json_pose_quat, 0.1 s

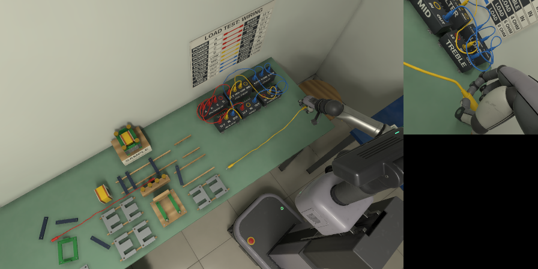R 368 -391 97, 5 -10 -99, 99 -14 7, 1, tips 17 29 90, 17 47 91, 5 38 53, -9 36 47. Base. Camera 223 450 1329, 29 -28 -92, -68 -73 1
{"arm": {"position": [0.368, -0.391, 0.097], "rotation": [0.056, 0.756, 0.652, -0.012], "gripper": 0.001, "thumb": [0.017, 0.029, 0.090], "index": [0.017, 0.047, 0.091], "middle": [0.005, 0.038, 0.053], "ring": [-0.009, 0.036, 0.047]}, "base": [0.000, 0.000, 0.000]}

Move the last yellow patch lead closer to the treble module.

{"arm": {"position": [0.358, -0.404, 0.038], "rotation": [0.044, 0.764, 0.643, -0.031], "gripper": 0.000, "thumb": [0.017, 0.037, 0.086], "index": [0.017, 0.039, 0.086], "ring": [-0.008, 0.035, 0.048]}}
